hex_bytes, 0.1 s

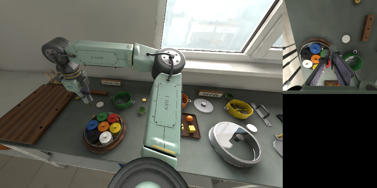R -274 388 354, -1 100 2, 13 -2 99, 3. Base. Camera 552, 0 70 71, 100 0 0

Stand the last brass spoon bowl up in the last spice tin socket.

76D70380A800800800FFE800800800
